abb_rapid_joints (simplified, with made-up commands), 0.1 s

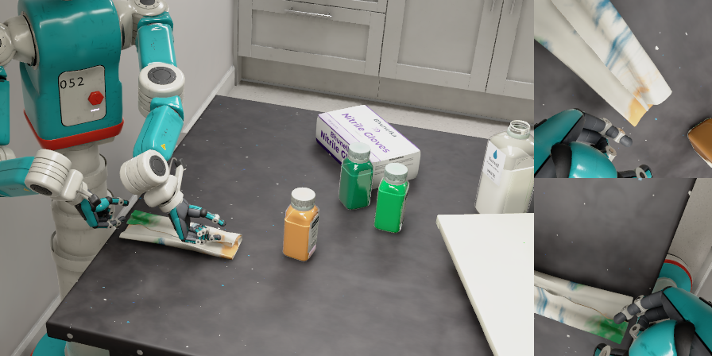R joints 40 19 -21 93 68 -102 123, 360 -31 67, -9 96 -25, -2 -26 -97, 12, tips 10 16 82, 10 46 83, 4 29 49, -6 26 44, -14 26 39. L joints 84 -9 -91 29 45 -85 -79, 482 93 66, 53 81 -25, 14 21 97, 11, tips 10 -16 82, 10 -46 83, 4 -29 49, -6 -26 43, -14 -26 40. Torso joints 296. Camera 1472 -399 888, -72 43 -54, 49 87 3
T_ROB_R: MoveAbsJ [40.0,18.7,-21.1,93.1,67.6,-101.8,123.1], v10, fine, tool0;
T_ROB_R: g_MoveTo 11.7;
T_ROB_R: Set_thumb [9.8,15.9,82.3];
T_ROB_R: Set_index [10.5,46.3,82.5];
T_ROB_R: Set_middle [4.1,28.8,49.1];
T_ROB_R: Set_ring [-6.3,26.4,43.5];
T_ROB_R: Set_little [-14.4,25.6,38.9];
T_ROB_L: MoveAbsJ [83.5,-8.8,-91.3,28.8,44.8,-84.9,-79.2], v10, fine, tool0;
T_ROB_L: g_MoveTo 11.4;
T_ROB_L: Set_thumb [10.3,-16.1,82.2];
T_ROB_L: Set_index [10.0,-45.7,82.7];
T_ROB_L: Set_middle [4.1,-29.0,48.8];
T_ROB_L: Set_ring [-6.4,-26.2,43.5];
T_ROB_L: Set_little [-14.0,-25.5,39.5];
Set_torso [296.3];

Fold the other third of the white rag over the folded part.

T_ROB_R: MoveAbsJ [40.3,19.1,-21.4,93.6,68.3,-101.8,123.7], v30, fine, tool0;
T_ROB_R: Set_thumb [9.9,15.5,82.0];
T_ROB_R: Set_index [10.2,45.9,82.5];
T_ROB_R: Set_middle [4.0,28.8,49.1];
T_ROB_R: Set_ring [-6.3,26.4,43.6];
T_ROB_R: Set_little [-14.3,25.9,38.6];
T_ROB_L: MoveAbsJ [83.9,-7.4,-91.2,31.7,44.8,-86.2,-78.3], v150, fine, tool0;
T_ROB_L: g_MoveTo 11.7;
T_ROB_L: Set_thumb [10.4,-16.1,82.1];
T_ROB_L: Set_index [9.9,-45.5,82.6];
T_ROB_L: Set_middle [4.1,-28.8,48.4];
T_ROB_L: Set_little [-13.8,-25.5,39.6];
